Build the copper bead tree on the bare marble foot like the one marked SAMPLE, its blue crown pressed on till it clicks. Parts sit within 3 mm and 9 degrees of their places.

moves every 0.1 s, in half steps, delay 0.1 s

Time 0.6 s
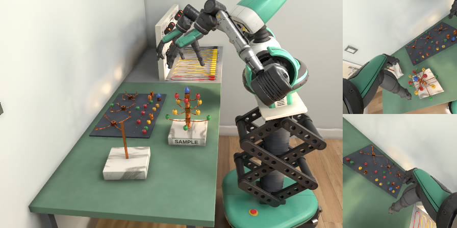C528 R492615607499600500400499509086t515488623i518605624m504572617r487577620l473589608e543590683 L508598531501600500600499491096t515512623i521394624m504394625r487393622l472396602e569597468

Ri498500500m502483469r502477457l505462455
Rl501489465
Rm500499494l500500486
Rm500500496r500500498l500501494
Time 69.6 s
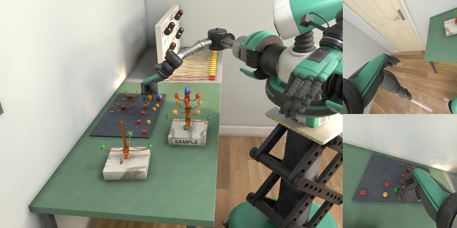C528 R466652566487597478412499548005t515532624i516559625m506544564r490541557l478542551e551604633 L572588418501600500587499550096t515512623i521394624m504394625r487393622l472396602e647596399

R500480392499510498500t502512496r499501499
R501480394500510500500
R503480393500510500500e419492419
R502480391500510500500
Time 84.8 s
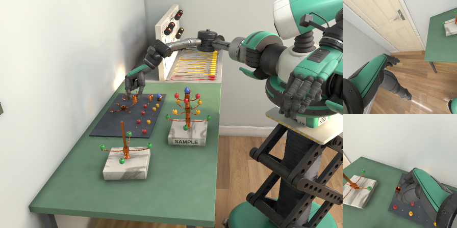C528 R455631537493588454401499514005t515532624i516559625m507545563r490542556l478542551e538603624 L572588418501600500587499550096t515512623i521394624m504394625r487393622l472396602e647596399

R487468398501488502500
R487470398501488502500
R487468396498490501500
R487470398498490501500
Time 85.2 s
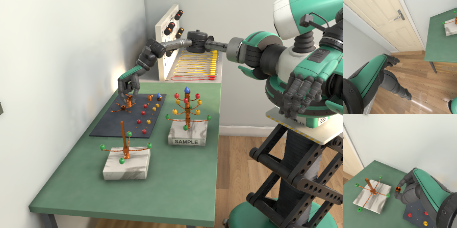C528 R452624514496589454400499506005t515532624i516559625m507545563r490542556l478542551e524599609 L572588418501600500587499550096t515512623i521394624m504394625r487393622l472396602e647596399

R489474405500490500500
R491480417500492500500
R494494443
R498508470499498502500
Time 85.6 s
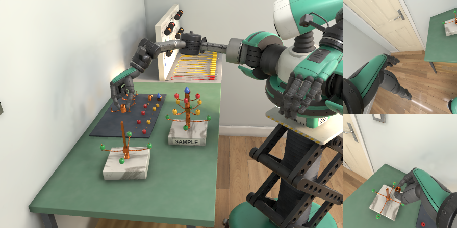C528 R450620495500589454400499499005t515532624i516559625m507545563r490542556l478542551e516596592 L572588418501600500587499550096t515512623i521394624m504394625r487393622l472396602e647596399

R499508490
hold
hold
hold
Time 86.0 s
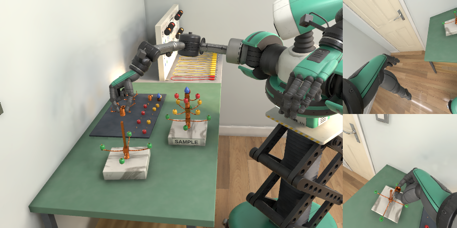C528 R450621492499588453400498499005t515532624i516559625m507545563r490542556l478542551e515596589 L572588418501600500587499550096t515512623i521394624m504394625r487393622l472396602e647596399

R500500500
hold
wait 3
R500500485
R498502471
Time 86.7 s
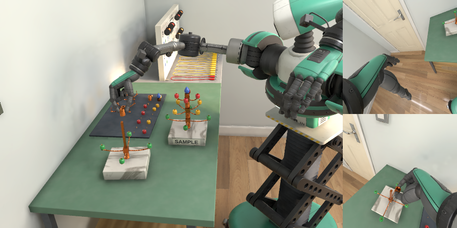C528 R449621492499588453400498499005t515532624i516559625m507545563r490542556l478542551e515597589 L572588418501600500587499550096t515512623i521394624m504394625r487393622l472396602e647596399

R497502470
R498502478
R499502488
R501504498500500500500
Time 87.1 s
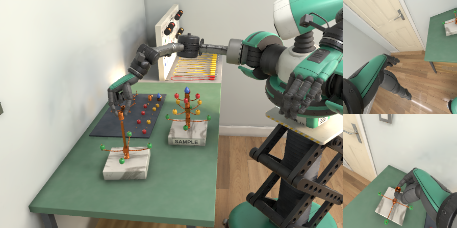C528 R449622486499588453400499498005t515532624i516559625m507545563r490542556l478542551e513596584 L572588418501600500587499550096t515512623i521394624m504394625r487393622l472396602e647596399

R501506502
R501506502
R500506500
R500508500
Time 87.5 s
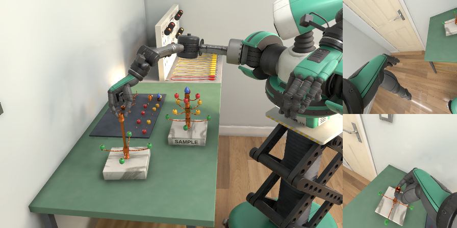C528 R449623486499589453400499498005t515532624i516559625m507545563r490542556l478542551e513597584 L572588418501600500587499550096t515512623i521394624m504394625r487393622l472396602e647596399

R500510500t503515495r500501500
R501510502
R502510501
R502508499
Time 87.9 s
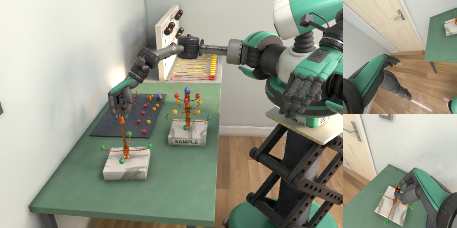C528 R449625486499588453400499499005t516532624i516559625m507545563r490543556l478542551e513598584 L572588418501600500587499550096t515512623i521394624m504394625r487393622l472396602e647596399

hold
hold
hold
R500512500
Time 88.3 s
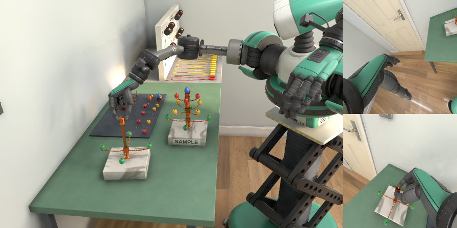C528 R449626486499588453400499499005t516532624i516559625m507545563r490543556l478542551e513598584 L572588418501600500587499550096t515512623i521394624m504394625r487393622l472396602e647596399

R500528500
R500542500t501514496
R500550500
R500558500
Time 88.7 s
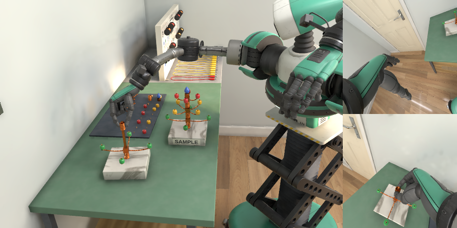C528 R449633486500589454400499498005t516532624i516559625m507545563r490543556l478542551e513600585 L572588418501600500587499550096t515512623i521394624m504394625r487393622l472396602e647596399

R502558499
R502556499e501512502
R502550499
R500538500
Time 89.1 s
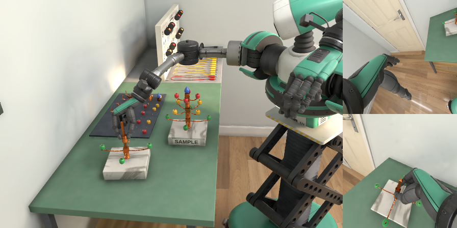C528 R449646486500589454400499498005t515532624i516559625m507545563r490543556l478542551e513604585 L572588418501600500587499550096t515512623i521394624m504394625r487393622l472396602e647596399

R500526500
R500512500
hold
hold
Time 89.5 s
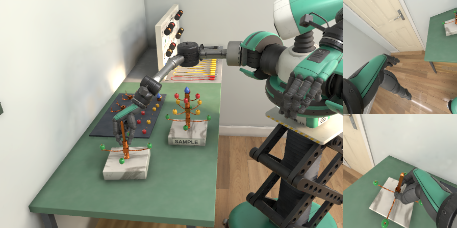C528 R449650486499588453400498498005t515532624i516559625m507545563r490543556l478542551e513606585 L572588418501600500587499550096t515512623i521394624m504394625r487393622l472396602e647596399

R500502500t501508498i501493498
Rt500499500i500499500
Ri500501500
R501500502t500498500i500502500
R501484510t500498500i500502500
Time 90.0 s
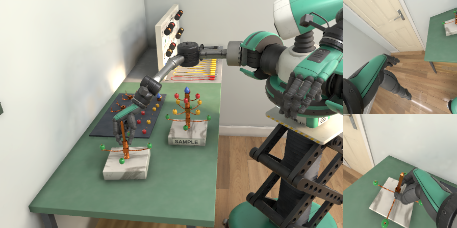C528 R449651486499588453400499498008t515530624i515560626m507545563r490543556l478542551e513606585 L572588418501600500587499550096t515512623i521394624m504394625r487393622l472396602e647596399

R500466523t500498500i500503500
R496464553502502499500t500494500i499507500m500499504r500499502l500499503
R492478581t500496500r500498506
R487494599502504499500m500498505r500499505l501498506
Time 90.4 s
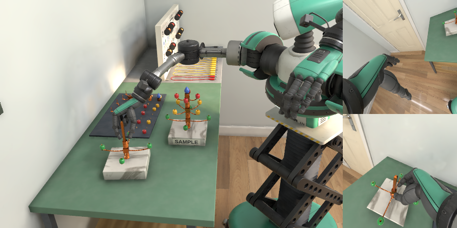C528 R449646490499589454400499498011t515528624i516563626m507545563r490543556l478542551e514604590 L572588418501600500587499550096t515512623i521394624m504394625r487393622l472396602e647596399

R487508606504506499500i500502500m499500506
R485514608r500500502l500500503
R485516606504504499500m500501504r500500502l500500502
R485516606504504499500r500500502
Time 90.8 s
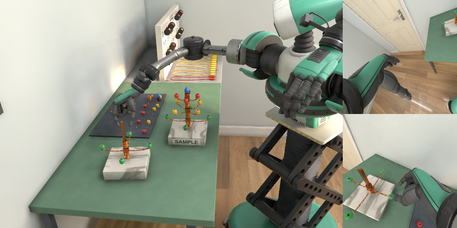C528 R445646514498590456400499502017t515524624i515569626m506543571r490541562l478539557e521605605 L572588418501600500587499550096t515512623i521394624m504394625r487393622l472396602e647596399

R485516608504504501500m500500502r500500502
R486516610504506501500m500500502l501500501
R487516608504506499500l501500501
R485516608504504499500r500499501
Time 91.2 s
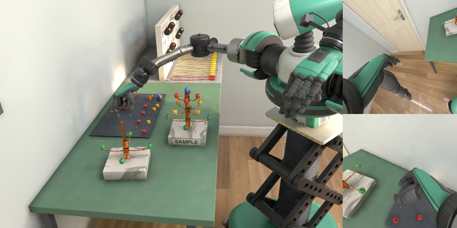C528 R442650538496591459400499506017t515524624i515569626m506543573r490541564l478539559e530605616 L572588418501600500587499550096t515512623i521394624m504394625r487393622l472396602e647596399

R485516608504504499500
R485516608504504499500r500499501
R485514606504506501500
R485516606504506501500
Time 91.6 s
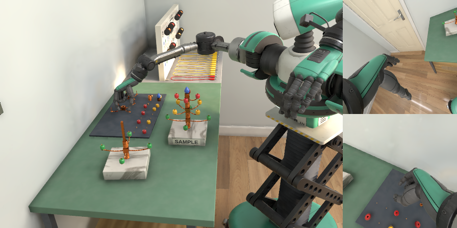C528 R439654562496592461400499509017t515524624i515569626m507543574r490540566l479539559e537605623 L572588418501600500587499550096t515512623i521394624m504394625r487393622l472396602e647596399

R485516608504504499500
R485516608504504499500
R487516606504506499500
R486516598504506501500
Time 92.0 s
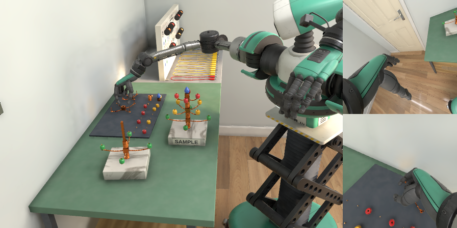C528 R435657585495593464401499512017t515524624i515569626m507543574r490540566l479539559e542605627 L572588418501600500587499550096t515512623i521394624m504394625r487393622l472396602e647596399

R489516584
R491518557502502499500
R494518531502502499500
R497512511
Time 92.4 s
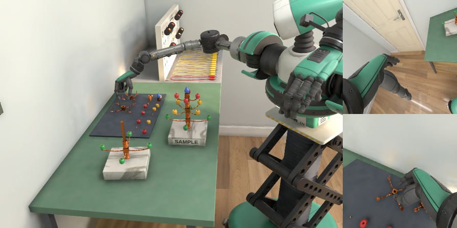C528 R432661603494594466401499515017t515524624i515569626m507543574r490540566l479539559e543605627 L572588418501600500587499550096t515512623i521394624m504394625r487393622l472396602e647596399

hold
hold
hold
hold
R499512496
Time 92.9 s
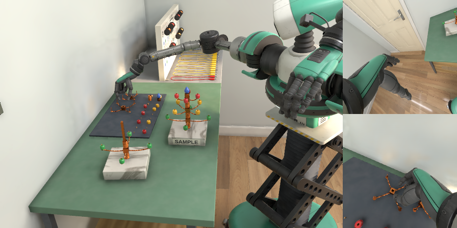C528 R432663605494594467401499516017t515524624i515569626m507543574r490540566l479539559e542605627 L572588418501600500587499550096t515512623i521394624m504394625r487393622l472396602e647596399

R497524490
R495534489
R497536488
R497530488
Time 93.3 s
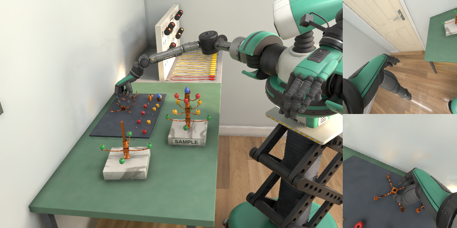C528 R431667603494594467401499516017t515524624i515569626m507543574r490540566l479539559e541606626 L572588418501600500587499550096t515512623i521394624m504394625r487393622l472396602e647596399

R500520492
R501510496
hold
hold
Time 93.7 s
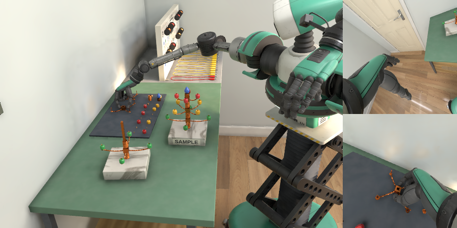C528 R431672601494594467401499516017t515524624i515569626m507543574r490540566l479539559e539607625 L572588418501600500587499550096t515512623i521394624m504394625r487393622l472396602e647596399

hold
R500500500t500505500i500494500
hold
Ri500493500
R500500500t500504500i501493500
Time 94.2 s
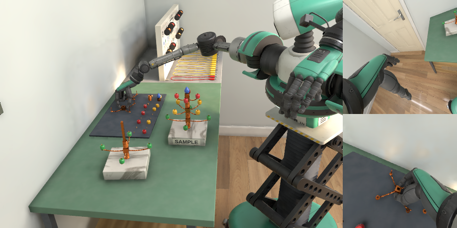C528 R431672601494594467401499516011t515528624i515564626m507543574r490540566l479539559e539607625 L572588418501600500587499550096t515512623i521394624m504394625r487393622l472396602e647596399

Rt500504500i501493500
Rt500504500i501497499
Rt500505498i501492497m500500499
R500498500t501511496i502486495m500500497r500500497l500500498
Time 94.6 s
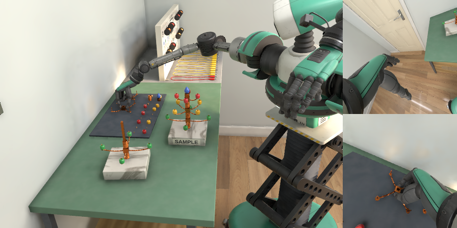C528 R431672601494594467401499516007t515530625i516561626m507544574r490540566l479539559e539607625 L572588418501600500587499550096t515512623i521394624m504394625r487393622l472396602e647596399

R500480500t502517494i503482493
R501460496i503483494m500500497r500500497l501500497
R503442482m500500497r500500497
R508436462m500500497l501501498
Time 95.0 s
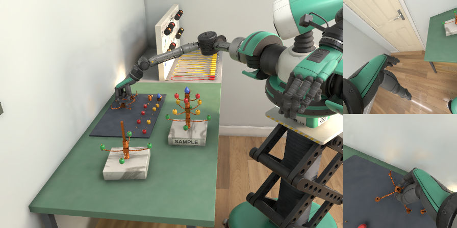C528 R431669601494594467401499516006t515530624i516559625m507544571r490540563l479539557e540606626 L572588418501600500587499550096t515512623i521394624m504394625r487393622l472396602e647596399

R510440435500498500500m500500497r500500497l500500498
R513450415500496500500
R515458406m500500497r500501497l500500498
R516462404500496500500
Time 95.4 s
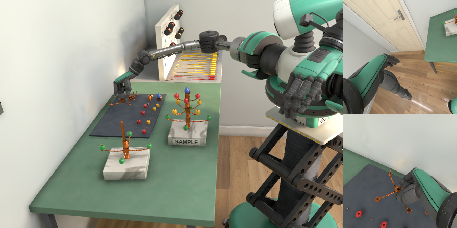C528 R434655586494594467401499514006t515531624i516559626m507544567r490540560l479539554e541605626 L572588418501600500587499550096t515512623i521394624m504394625r487393622l472396602e647596399

R516464404m500500497r500501498l500501498
R516464404500498500500
R516462404500496500500m500501498r500501498l500501498
R516462404
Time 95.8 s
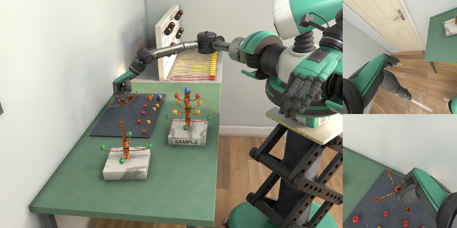C528 R437648567494594467401498513006t515531624i516559626m507544565r490541558l478540552e538605624 L572588418501600500587499550096t515512623i521394624m504394625r487393622l472396602e647596399

R516464404499496498500
R516464404m500500499r499502499l500501500e463492465
R516464404500496500500
R516460404
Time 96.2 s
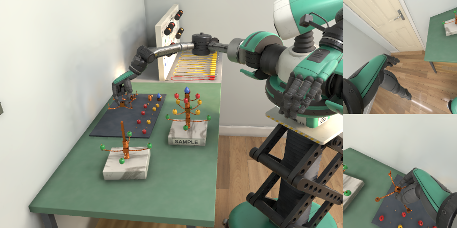C528 R441639544496594467401499510006t515531624i516559626m507545563r490543556l478542551e530605617 L572588418501600500587499550096t515512623i521394624m504394625r487393622l472396602e647596399

R516464404500496500500
R516462404
R516464404500498500500
R516464404500496500500
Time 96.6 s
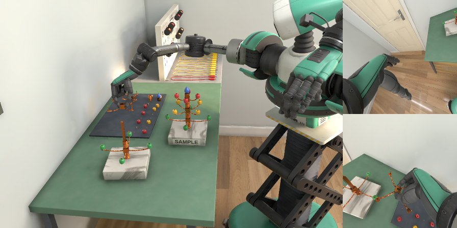C528 R445631523496594467400499508006t515531624i516559626m507545563r490543556l478542551e522603606 L572588418501600500587499550096t515512623i521394624m504394625r487393622l472396602e647596399

R516462404
R517464406500498500500
R515468415500498500500
R513476428
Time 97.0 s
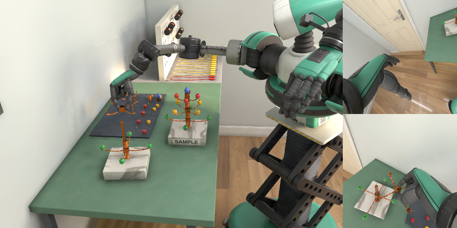C528 R448624502497594467400499506006t515531624i516559626m507545563r490543556l478542551e515601592 L572588418501600500587499550096t515512623i521394624m504394625r487393622l472396602e647596399

R508494450t503517495
R504506472498498501500
R504508491
R502502499
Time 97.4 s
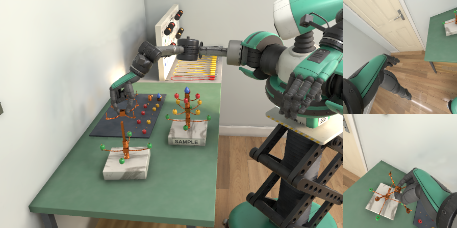C528 R450623492497594466400499505006t516531624i516559626m507545563r490543556l478542551e512599582 L572588418501600500587499550096t515512623i521394624m504394625r487393622l472396602e647596399

hold
hold
hold
R498500486502502501500
R496502472502504501500
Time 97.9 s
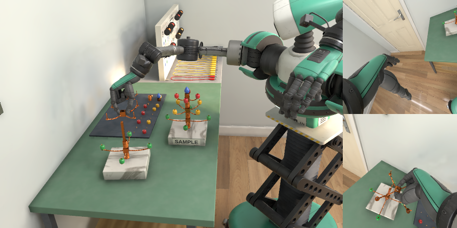C528 R450623492497594466400499505006t516531624i516559626m507545563r490543556l478542551e512600583 L572588418501600500587499550096t515512623i521394624m504394625r487393622l472396602e647596399

R495502468502504501500
R495502476
R499502488
R499504498500502500500
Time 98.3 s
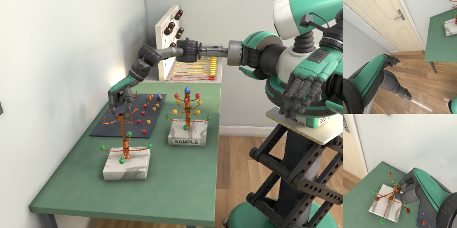C528 R449624487496595468400498507006t516531624i516559626m507545563r490543556l478542551e511599576 L572588418501600500587499550096t515512623i521394624m504394625r487393622l472396602e647596399

R501506502
R500506500
R500508500
R500508500
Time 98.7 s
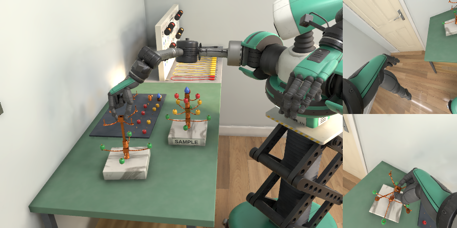C528 R449625486496595468400498508006t516531624i516559626m507545563r489543556l478542551e511600576 L572588418501600500587499550096t515512623i521394624m504394625r487393622l472396602e647596399

R501510502
R502510501
R500512500
R499508498
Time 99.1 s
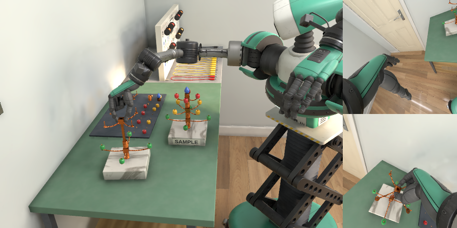C528 R449627486496595468400498508006t516531624i516559626m507545563r490543556l478542551e511600576 L572588418501600500587499550096t515512623i521394624m504394625r487393622l472396602e647596399

hold
hold
hold
R502510499
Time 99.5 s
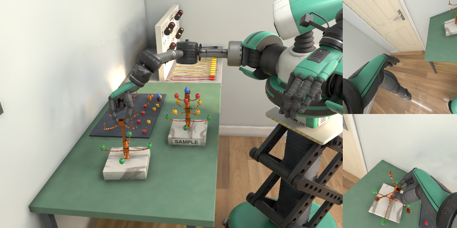C528 R449629486496595468400498508006t516531624i516559626m507545563r489543556l478542551e511601576 L572588418501600500587499550096t515512623i521394624m504394625r487393622l472396602e647596399

R502524499
R502540499500498500500
R500548500
R500550500
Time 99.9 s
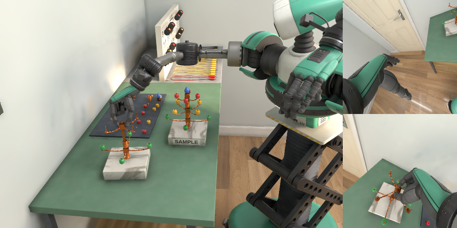C528 R449634486496595468400498507006t516531624i516559626m507545563r489543556l478542551e511603577 L572588418501600500587499550096t515512623i521394624m504394625r487393622l472396602e647596399

R500544500
R500534500
R502524499
R502512499
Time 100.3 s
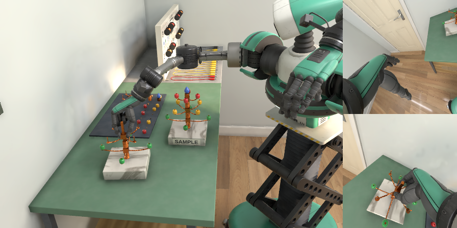C528 R449643486496595468400498507006t516531624i516559626m507545563r489543556l478542551e511606578 L572588418501600500587499550096t515512623i521394624m504394625r487393622l472396602e647596399

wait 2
R500498500
Rt503513497i502488496
R500500500t501504499i500496499
Rt500499500i500501500
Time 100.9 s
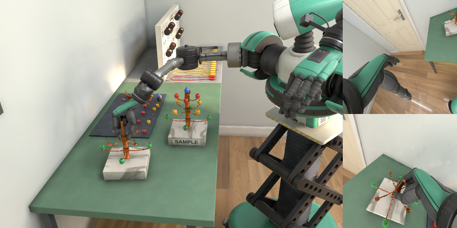C528 R449645486496595468400498507006t516531624i516559626m507545563r489543556l478542551e512607578 L572588418501600500587499550096t515512623i521394624m504394625r487393622l472396602e647596399

Rt500499500i500501500
R500498500t500498500i500502500
R502482506t500498500i500502500e502486508
R503466518t500494500i499507500m500500502r500499501l500499501
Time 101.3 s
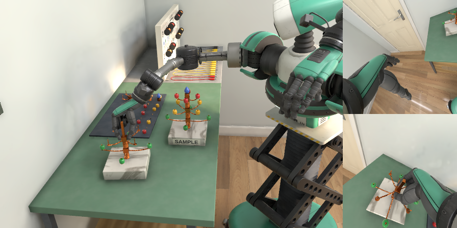C528 R449645486496595468400498507010t516529624i516562626m507545563r489543556l478542551e512607578 L572588418501600500587499550096t515512623i521394624m504394625r487393622l472396602e647596399

R509466545501500502500t500496500r500499502l500500503
R514480571t499498500m500498507r500498506l500499504
R516496591502498499500m500498508r500499504l501498506
R518512599i500501499m499499507r500499507
